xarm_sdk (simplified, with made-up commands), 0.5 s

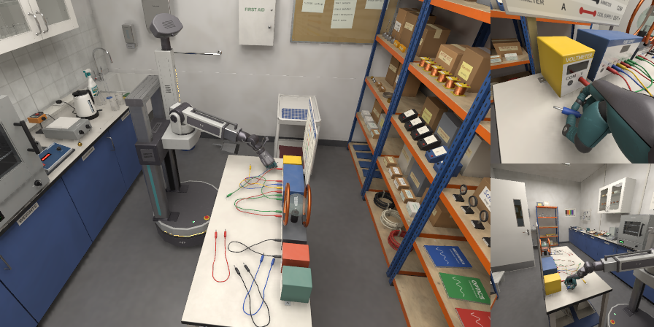R 703 -236 10, 39 27 -88, 52 -86 -3, 0, tips 19 37 104, 20 59 103, 7 32 71, -8 28 65, -17 31 57. Base. Camera 597 -1783 1152, -5 81 -59, 100 6 1
arm.set_servo_cartesian([702.6, -236.4, 9.9, -177.7, -28.3, 30.0])
arm.set_gripper_position(0)
arm.move_thumb(18.5, 36.9, 103.6)
arm.move_index(19.7, 58.7, 103.4)
arm.move_middle(6.5, 31.7, 70.8)
arm.move_ring(-8.1, 28.0, 65.5)
arm.move_little(-16.8, 30.8, 56.6)
base.move(0.0, 0.0, 0.0)

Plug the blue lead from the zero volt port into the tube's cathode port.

arm.set_servo_cartesian([689.8, -236.9, 123.8, -178.1, -28.1, 19.5])
arm.move_thumb(19.5, 43.5, 99.0)
arm.move_index(20.9, 51.1, 98.9)
arm.move_middle(6.5, 32.7, 69.8)
arm.move_ring(-8.1, 29.0, 63.5)
arm.move_little(-16.5, 31.1, 57.3)
base.move(0.1, 0.0, 0.0)
